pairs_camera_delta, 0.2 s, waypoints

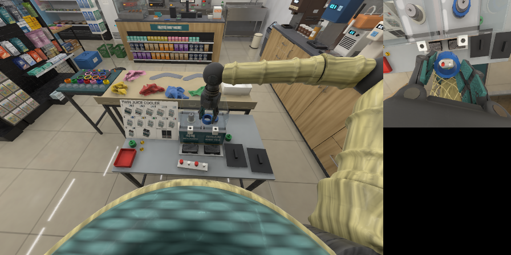R 86 -58 674, -1 64 77, 89 35 -28, 55. Base. Head 1 50. Camera 844, 0 -64 -77

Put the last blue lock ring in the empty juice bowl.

position x=-18 y=-41 z=-1 rotation rx=+0.0 ry=-4.4 rz=-6.1 grip=-9 | base forward=+0 left=+0 turn_left=+0.0
